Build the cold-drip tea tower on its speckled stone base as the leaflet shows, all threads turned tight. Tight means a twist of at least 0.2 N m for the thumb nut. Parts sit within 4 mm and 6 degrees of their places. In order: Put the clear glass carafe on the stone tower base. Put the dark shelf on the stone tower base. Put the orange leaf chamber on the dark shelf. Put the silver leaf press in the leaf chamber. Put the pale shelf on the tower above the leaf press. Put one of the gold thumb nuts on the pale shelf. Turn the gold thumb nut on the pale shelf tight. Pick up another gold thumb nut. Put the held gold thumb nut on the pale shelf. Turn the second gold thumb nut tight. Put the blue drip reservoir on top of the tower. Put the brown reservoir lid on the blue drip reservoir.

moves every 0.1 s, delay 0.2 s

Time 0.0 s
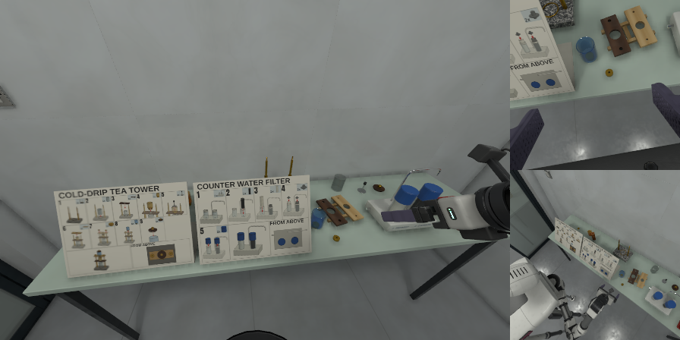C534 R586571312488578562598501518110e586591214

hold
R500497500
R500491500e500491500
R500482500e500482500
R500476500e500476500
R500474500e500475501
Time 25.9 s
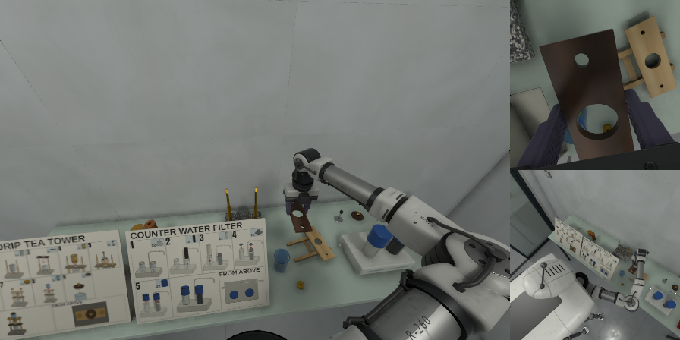C534 R539622362500600500600500497057e582564283

R474484521500527500500
R473485518500528500500
R472486514500528499500
R471485509501527499500e484490517
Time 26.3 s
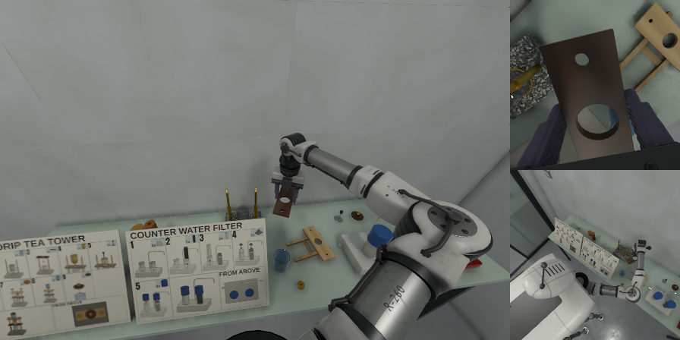C534 R528614371500600500590500457057e574559294

R470485506501527500500
R469485502500527500500
R467485498500528500500
R467486494500528500500
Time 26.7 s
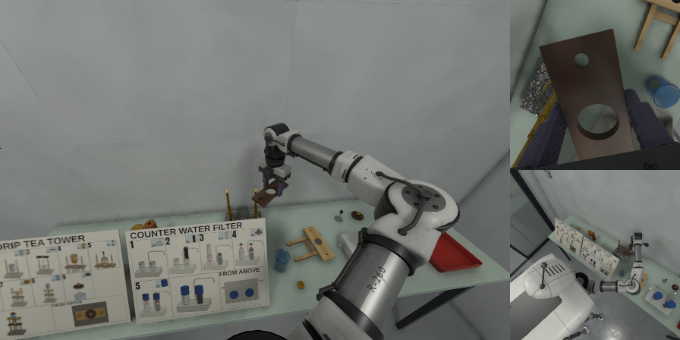C534 R515608374500600500566500425057e567554300

R468487492500527501500
R471490492500527500500e490497509
R473493493500527500500e491502510
R474501493500522500500e491501509
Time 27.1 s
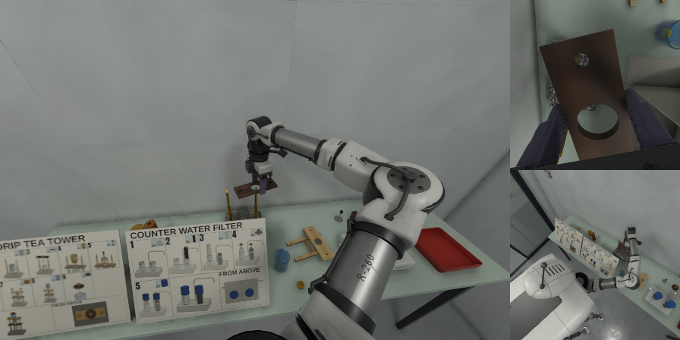C534 R502602371500600500531500405057e562549304

R476507493500516500500
R484512495500509500500
R492515498
R498511499
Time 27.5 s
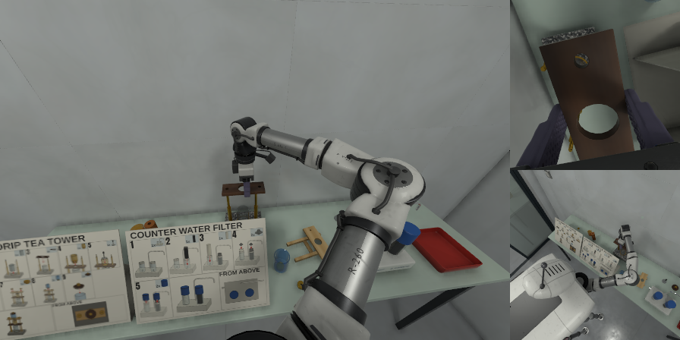C534 R492605369500600500506500400057e558549307

hold
hold
hold
R499502512
R498504523
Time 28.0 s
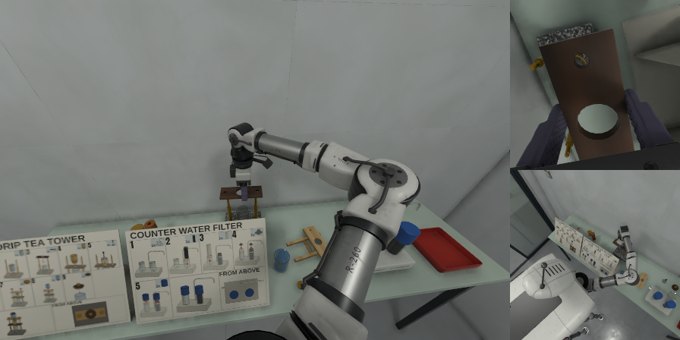C534 R492607368500600500506500400057e558550308

R497506528
R498506526
R499507519
R499509511
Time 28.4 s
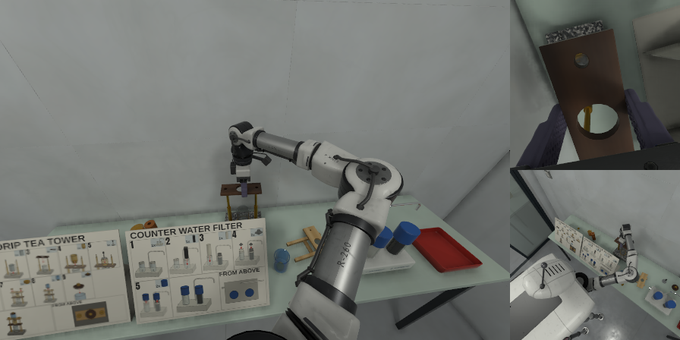C534 R491609377500600499506499400057e553553313

R499510505
R500510502
R500510500
R500511500
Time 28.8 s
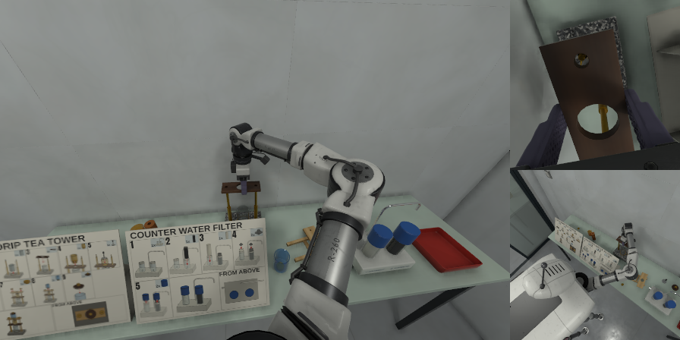C534 R490613382500600500506500400057e551555315

R500511500
R500510500
R500506499
hold
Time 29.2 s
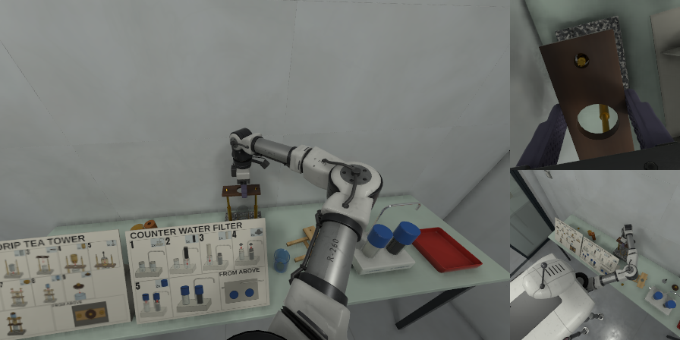C534 R490618382500600500506500400057e551557316

hold
hold
R500512500
R500524500
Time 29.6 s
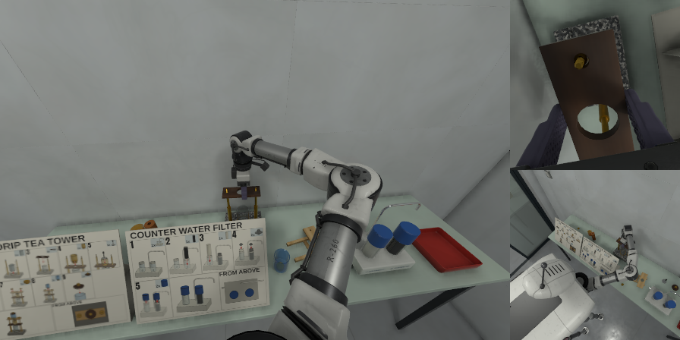C534 R490619382500600500506500400057e552557316

R500532500
R500532500
R500529500
R500524500
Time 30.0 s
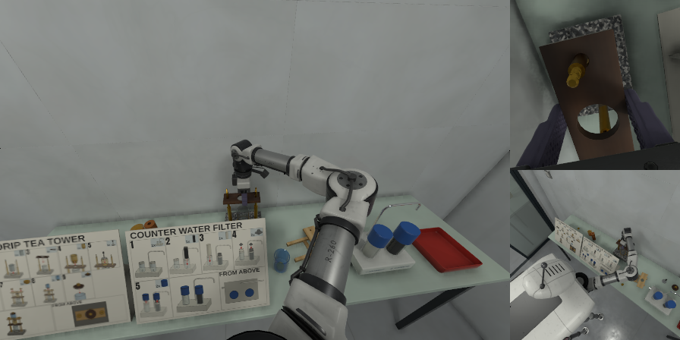C534 R491631382500600500506500400057e552563317

R499518500
R500512500
R500506500
hold
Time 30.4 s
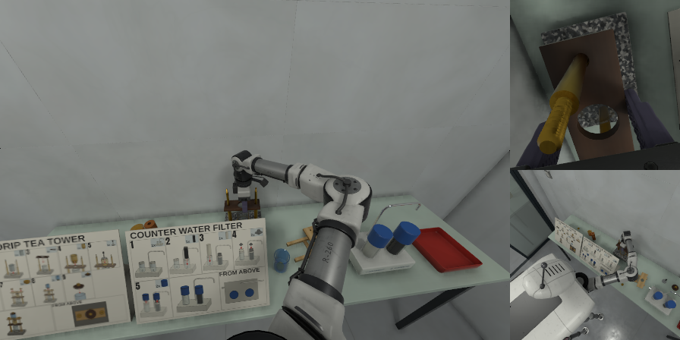C534 R490639382500600500506500400057e552567318

hold
R500501500500500499513
hold
hold
hold
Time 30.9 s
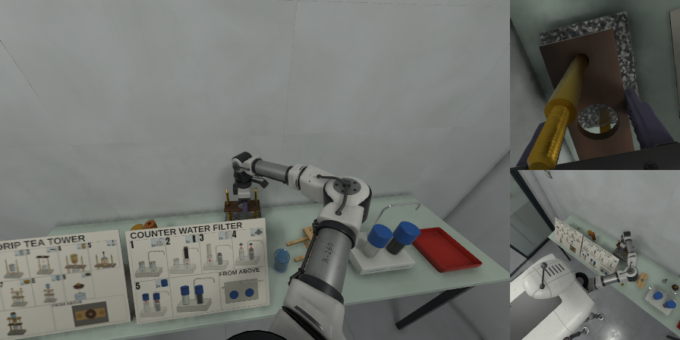C534 R490639382500600500506500400057e552567318

hold
hold
hold
hold
R498486500
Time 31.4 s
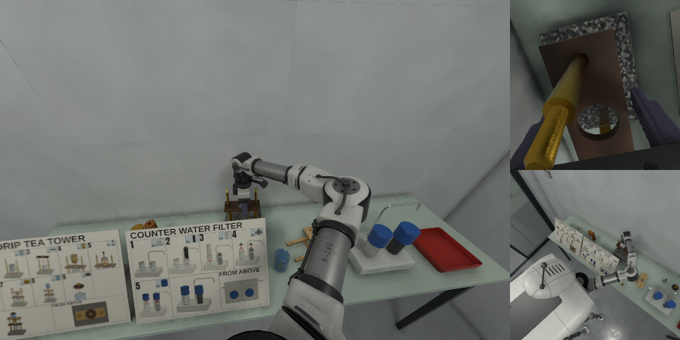C534 R490640382500600500506500400070e552567318

R495472499500500500508
R484462497
R472461496501501501500
R460466495505502503500e487487505
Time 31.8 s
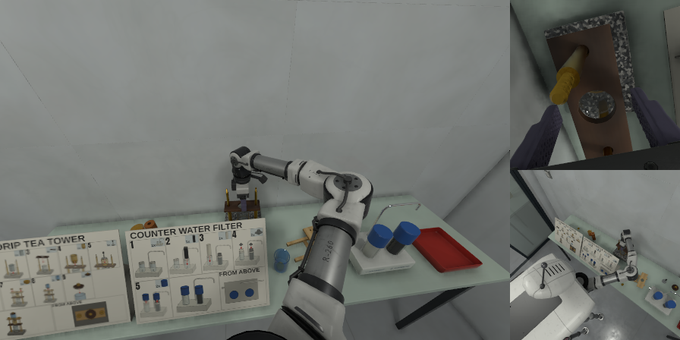C534 R487630381500600500506500400070e550562318

R452475495508504505500
R447484494509504506500
R445490493508504506500
R444493493508504505500
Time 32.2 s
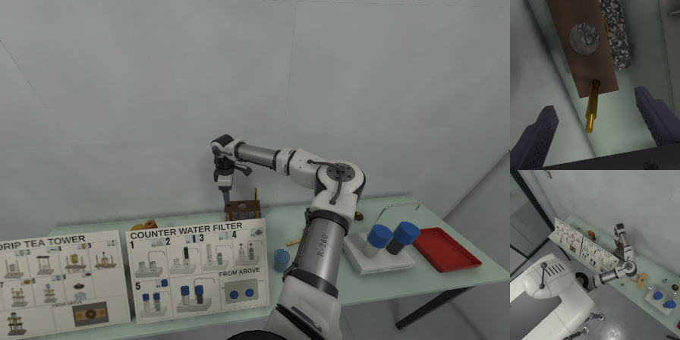C534 R468619379494599510501510401078e544557320

R444494493508504505500
R444494493508503505500
R445495493507503505500
R445495492503503502500
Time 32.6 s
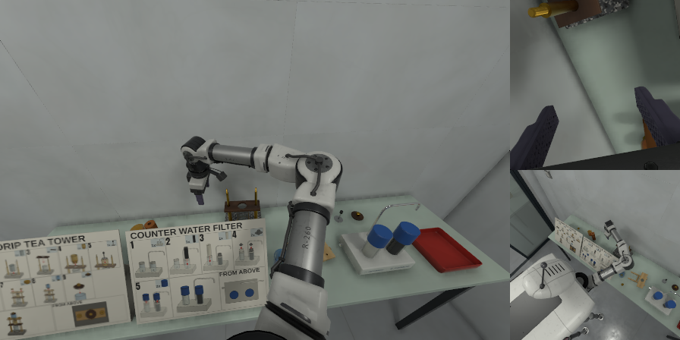C534 R444616376488597522494522403078e532554325

R446496491498503500500e448487508
R446496490494504498500e440478502
R447495490493504497500e437482499
R447495489493503497500e437496500
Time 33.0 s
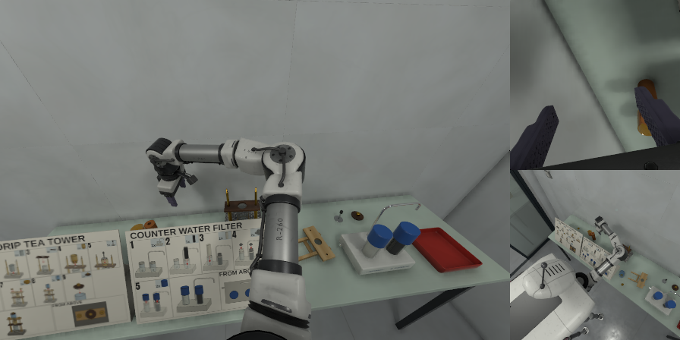C534 R420614372489597521489520403078e511548328

R447497489493503496500
R447502489492504496500
R447508489491504496500
R452520489492504496500
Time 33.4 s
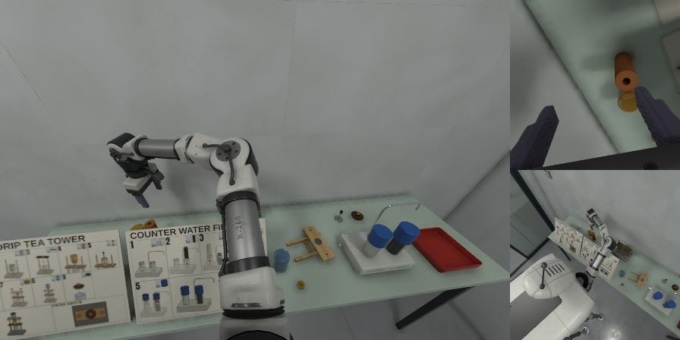C534 R397613368495599510485509402078e483550327

R458531491494503497500
R469542494497502499500
R480549496
R489551499
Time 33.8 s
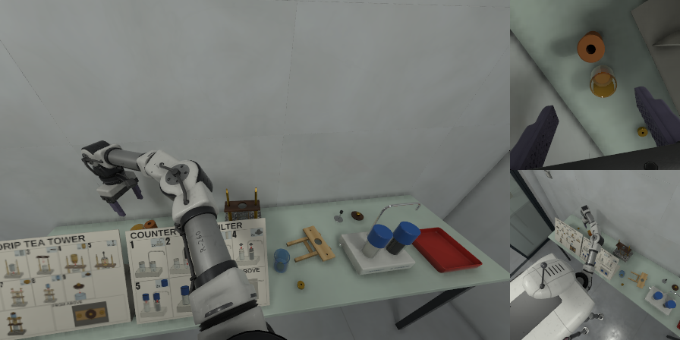C534 R380625364500600500481500402078e460564322

R495547500
R499536501
R500524500
R500512500500500500500
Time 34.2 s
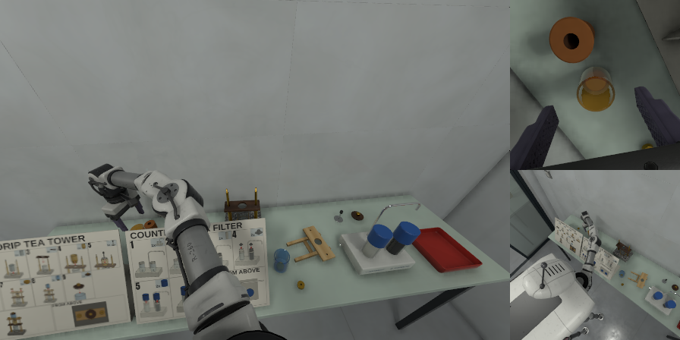C534 R377644363500600500480500402078e456574322

hold
hold
hold
R497509502
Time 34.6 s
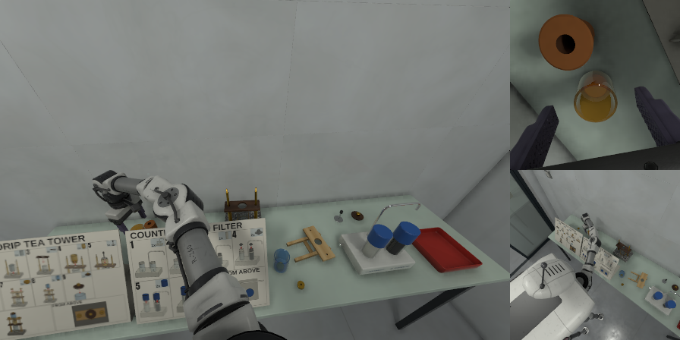C534 R376647363500600500480500402078e455576322

R494519503
R493525502
R494525502500499500500
R496520502
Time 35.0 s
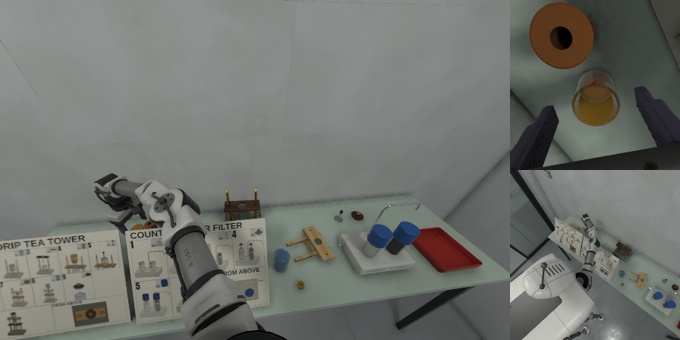C534 R375654364500600500480500402078e451581319

R497515501
hold
R499502500
hold
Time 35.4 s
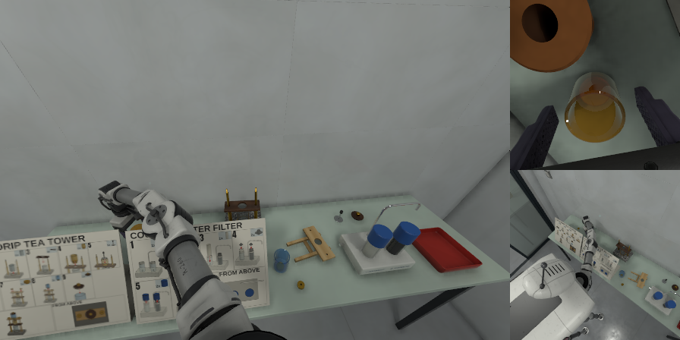C534 R373661364500600500481500402078e448586316

R500500500500500500460
R500500500500500500460
R500500500500500500460
hold
R500500500500500500460
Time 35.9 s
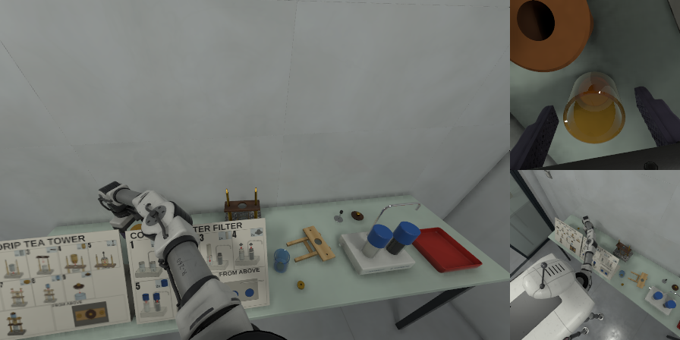C534 R373661365500600500481500402068e448586316

R500500500500500500460
R500500500500500500490
R500500500500500500490
R500500500500500500490
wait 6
R499500500
hold
hold
